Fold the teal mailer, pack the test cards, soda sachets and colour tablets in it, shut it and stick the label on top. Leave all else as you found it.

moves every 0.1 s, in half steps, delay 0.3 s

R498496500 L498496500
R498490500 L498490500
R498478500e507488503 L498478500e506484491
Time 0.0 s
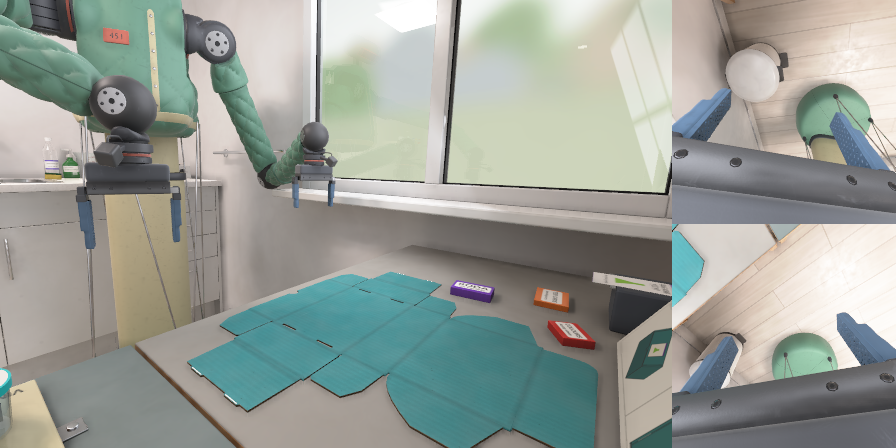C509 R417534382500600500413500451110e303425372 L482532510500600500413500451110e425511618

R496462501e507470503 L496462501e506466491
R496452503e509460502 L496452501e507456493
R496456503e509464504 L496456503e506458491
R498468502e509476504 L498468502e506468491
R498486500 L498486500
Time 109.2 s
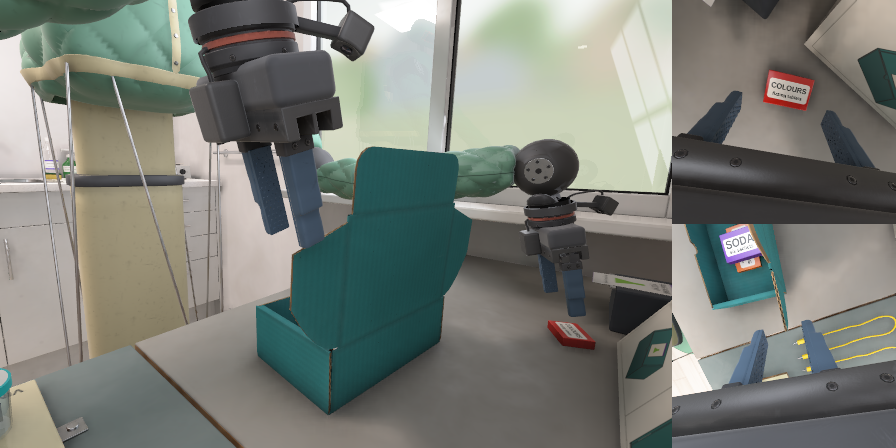C509 R491515318518596523568505427039e356477317 L592554374523597495476500403088e483501461

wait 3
L498496500
hold
hold
L502512500
L504530499
L506542499500502500500
L508540498
L508532498
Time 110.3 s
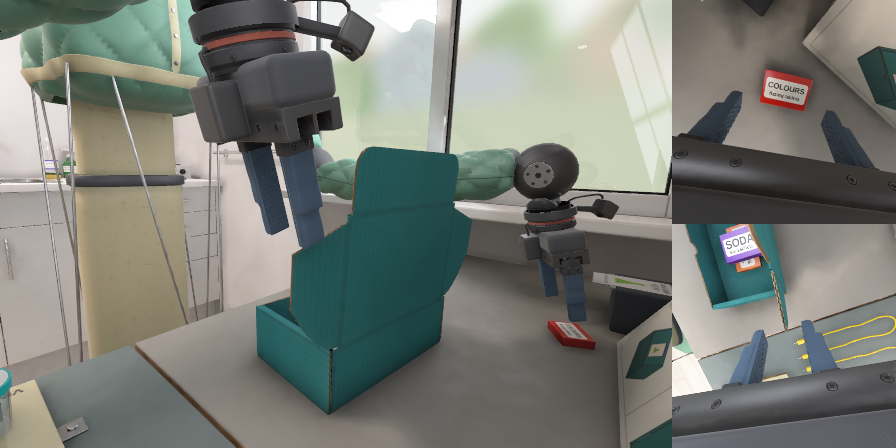C509 R491515318518596523568505427039e356477317 L593556374524597494476500403088e484501460

L504522499
L500510502
L498500502
hold
L498496500500500500496
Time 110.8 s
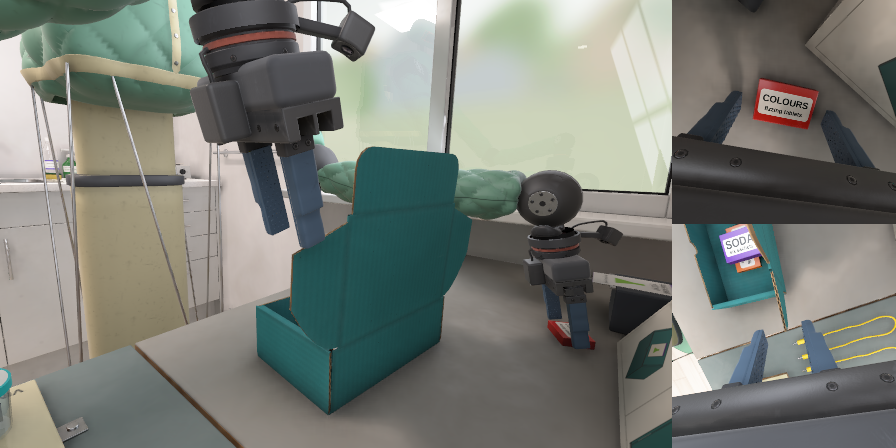C509 R491515318518596523568505427039e356477317 L595565373524597494475500403088e485500459

hold
L498498500500500500496
hold
L498496502498500500496
hold
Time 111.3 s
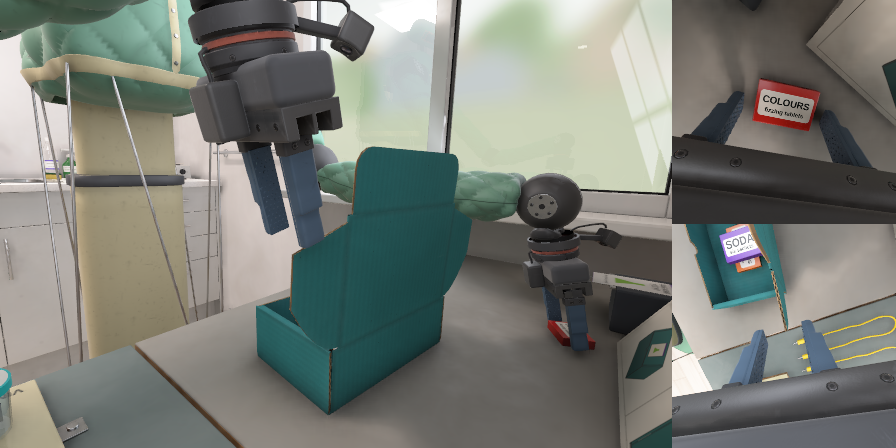C509 R491515318518596523568505427039e356477317 L595565373524597494475500403081e485500458

L498496502500500500496
hold
L498496500500500500496
hold
L500496500500500500496
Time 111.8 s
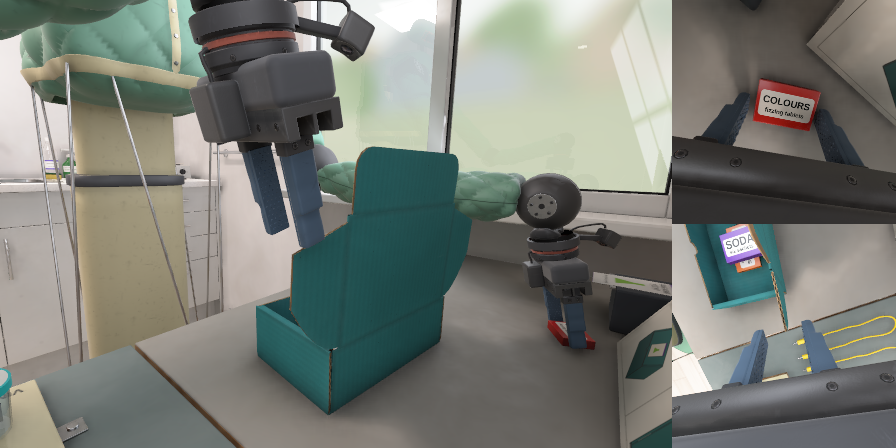C509 R491515318518596523568505427039e356477317 L595565373523597494475500403073e485500459

hold
L498498502500500500496
hold
L498498502500500500496
hold
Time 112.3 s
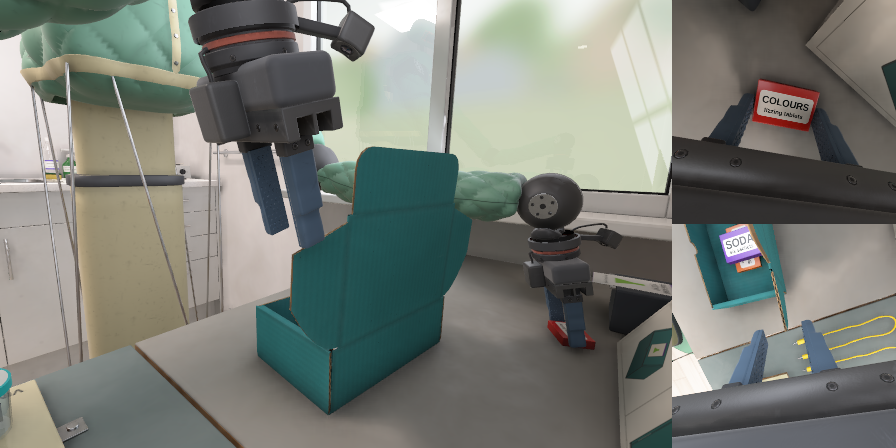C509 R491515318518596523568505427039e356477317 L595565373523597494475500403062e485500458

hold
L498498502500500500506
L498492502
L498470500500504500500
L498442500500510500500
L496414503500514500500
L491398508500516500500
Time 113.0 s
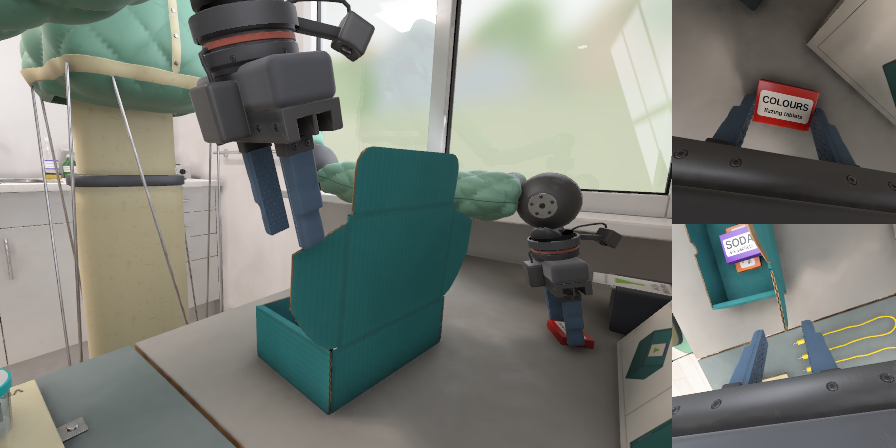C509 R491515318518596523568505427039e356477317 L595563373523597494474500403060e485500459

L472404524500518500500
L450420545500518500500
L431442563500518500500
L423462571500518500500
L419472574500518502500
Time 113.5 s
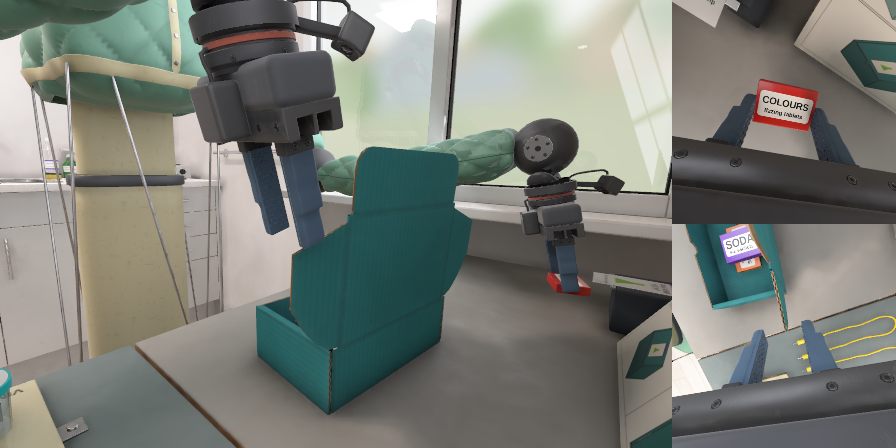C509 R491515318518596523568505427039e356477317 L589541378522597490460500408060e483504468

L419474576500518502500
L419474576500520500500
L417474572500520500500
L410474557500518502500
L404480532500518502500
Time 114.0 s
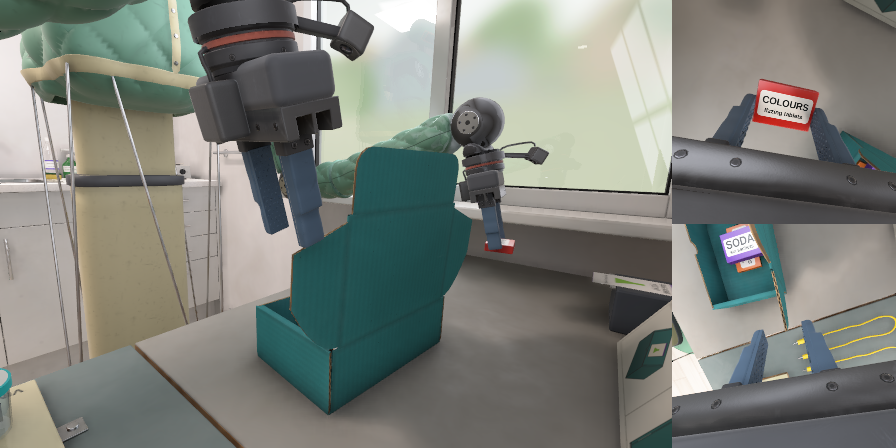C509 R491515318518596523568505427039e356477317 L569532397521597486445500416060e470512490

L404492489500518500500
L410504447500518500500
L417508425502516502500
L420508418500514500500e478506451
L422508420498508500500e471506447
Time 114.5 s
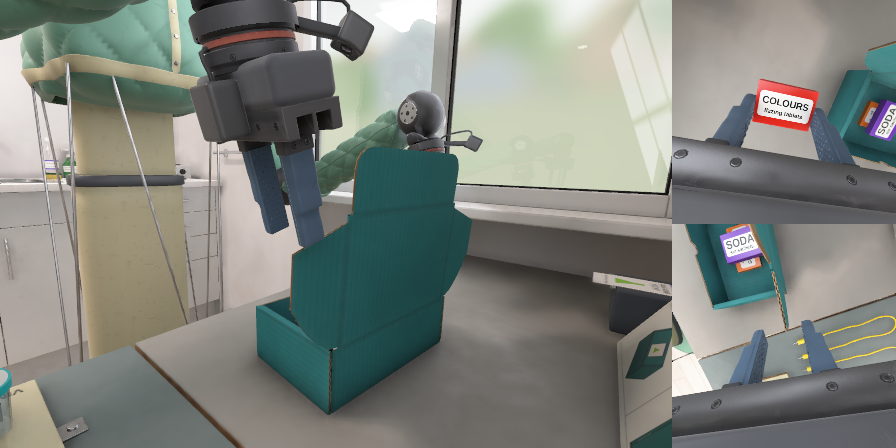C509 R491515318518596523568505427039e356477317 L545529400518597483432500427060e458515501

L419508421e466504444
L419506421e469502439
L423506424e472502440
L428508427e474500440
L435506434500502500500
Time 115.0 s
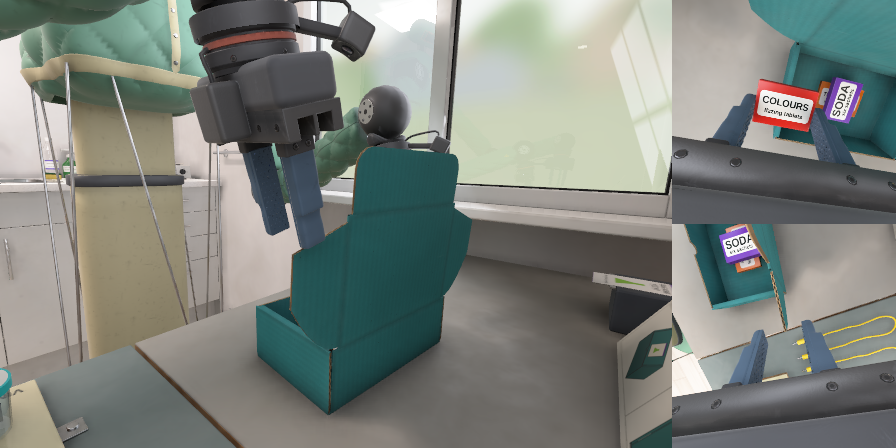C509 R491515318518596523568505427039e356477317 L524531378517597482427500431060e449517489

L444504444
L459502461
L478500482
hold
L498498502
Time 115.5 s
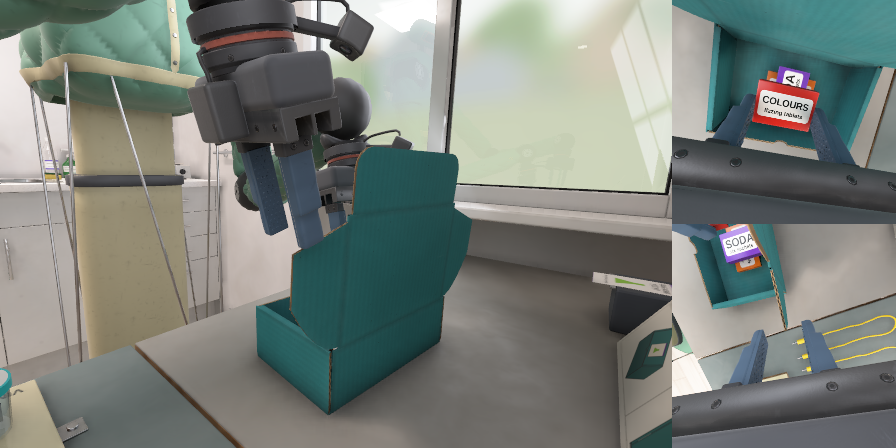C509 R491515317518596524568505427039e356477317 L508534362516597482427500432060e442517479

L500498502
hold
hold
hold
L501498504
hold
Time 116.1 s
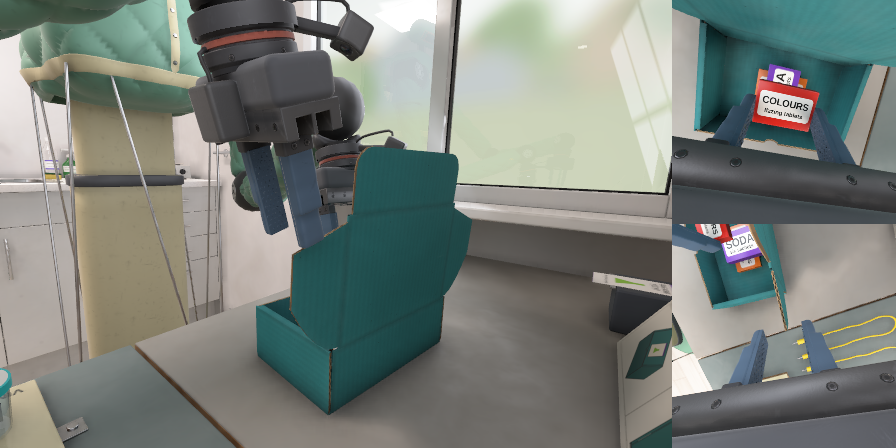C509 R491515317518596523568505427039e356477317 L507534361516597482427500432060e442517478

hold
hold
L500524502
L500550502
L501566504
L501568504
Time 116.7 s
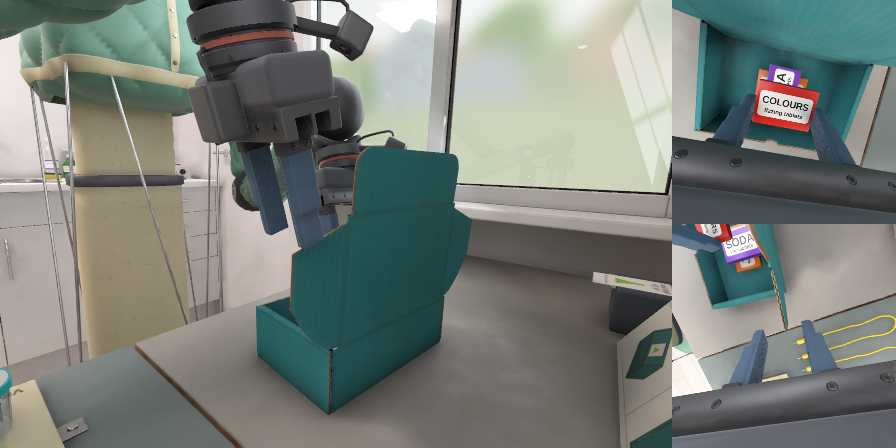C509 R491515318518596523568505427039e356477317 L507536361516597482427500432060e441517478

L500564502
L498552502
L498540502
L501528504500500500511
L500514502
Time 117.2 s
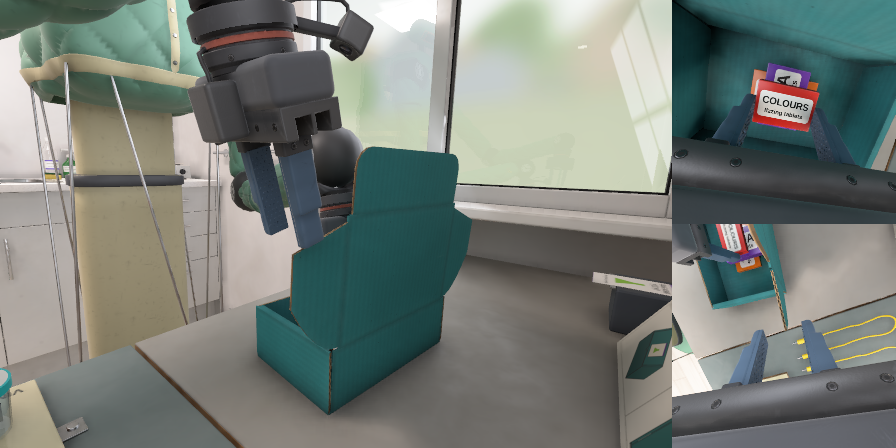C509 R491515318518596523568505427039e356477317 L507553361516597482427500432060e439518482

hold
hold
hold
hold
L501492504500502500500
L498468502498512500500
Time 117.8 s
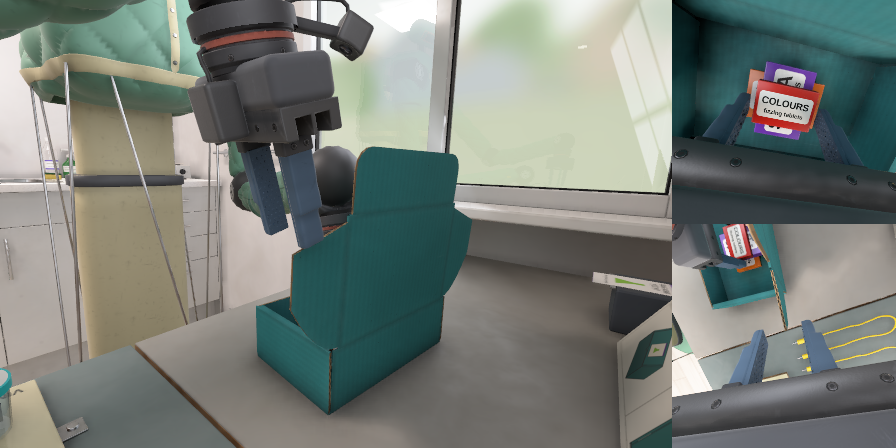C509 R491515318518596523568505427039e356477317 L507557361516597482427500432071e439518482

L498440500498526500500
L500424502498534502500
L501418504498536502500
L507422515498536502500
L516428527498538502500
L527446543498538502500
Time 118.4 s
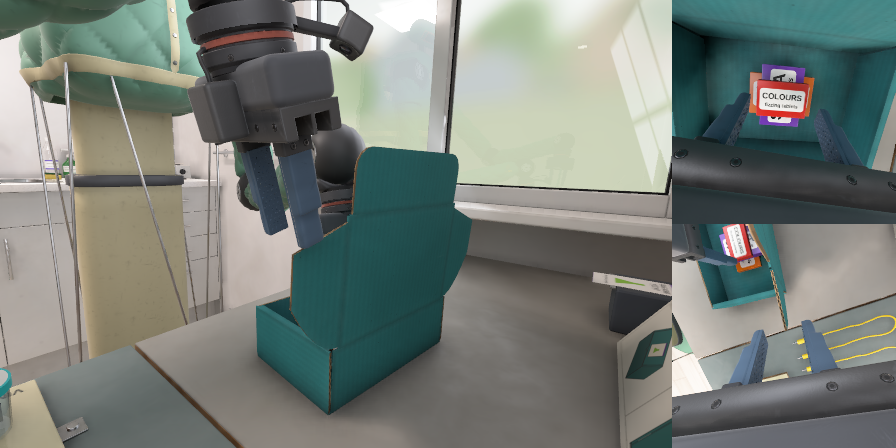C509 R491515318518596523568505427039e356477317 L507545361512597479415499447071e447517484

L535458554498538502496
L541466563498538502500
L544470565498536502500
L542474565498536502496
L539474563498538502500e558478543
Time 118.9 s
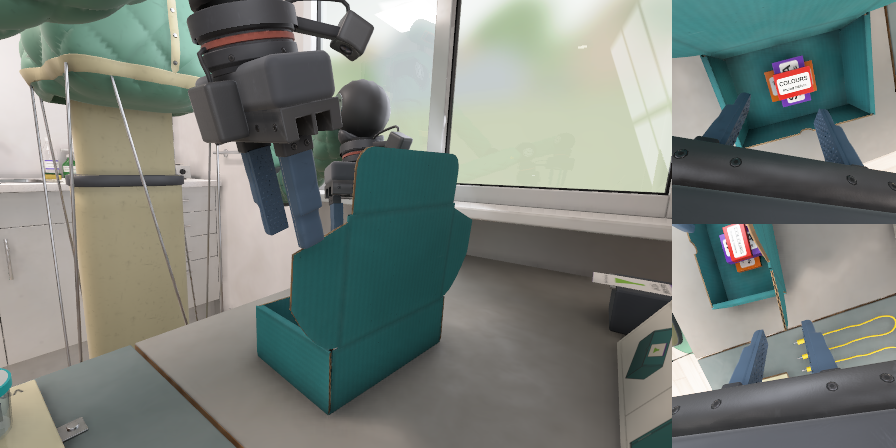C509 R491515318518596523568505427039e356477317 L513530370502597475402497479070e463514495

L542472565498538502496
L543470561498536502500
L546466548500536502496
L549458531500536502500
L549454502498536502496e600450498
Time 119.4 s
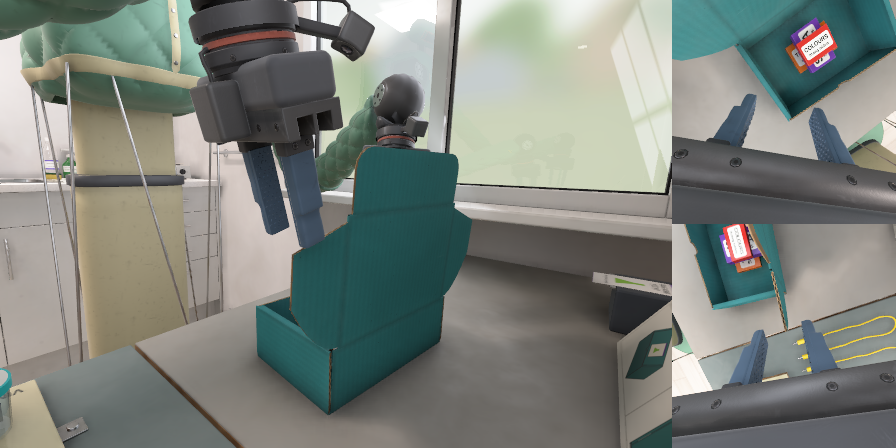C509 R491515318518596523568505427039e356477317 L525523387492596475401495513059e478508510

L546454476498536502500e606444478
L551464459498538502496e604442458
L549480449498538502500e598440451
L548496447498536502496e581448445
L547506452498534500500
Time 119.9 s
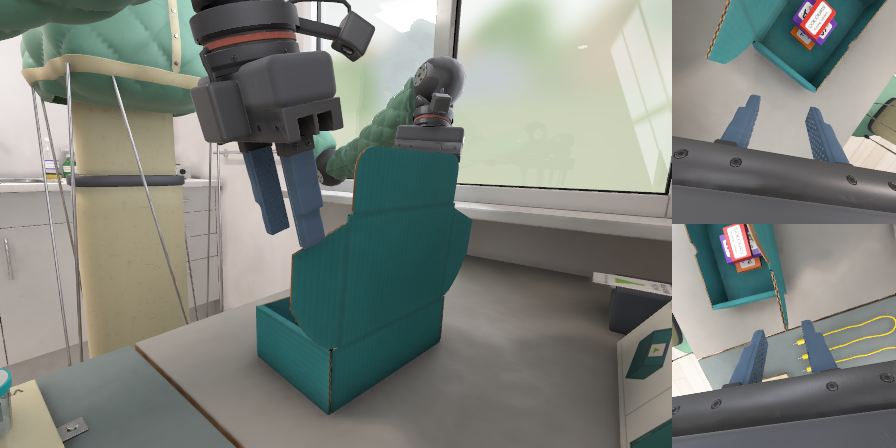C509 R491515318518596523568505427039e356477317 L538513388482596478411493545047e501495510

L538512458498530500496
L530510465498524500500
L514504481500512500500
hold
L498496498
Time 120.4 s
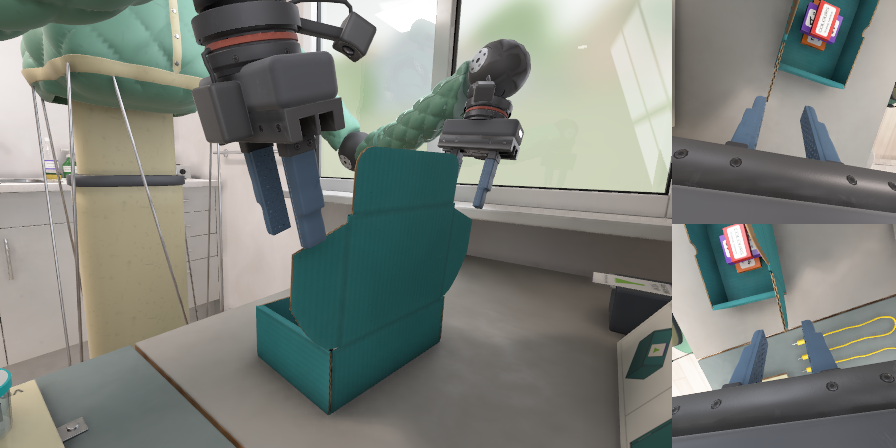C509 R491515318518596523568505427039e356477317 L551515376474595484429492570039e515486498

hold
hold
hold
L496496499
L493496497
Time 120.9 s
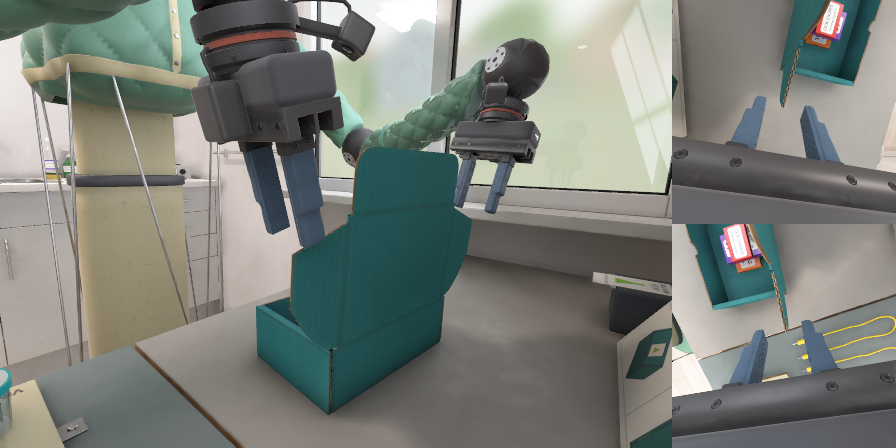C509 R491515318518596523568505427039e356477317 L552515374474595485432492572039e516485496

hold
hold
hold
R502522508502500500494 L491522496500502500493
R507548513502500502491 L484546491500504500490
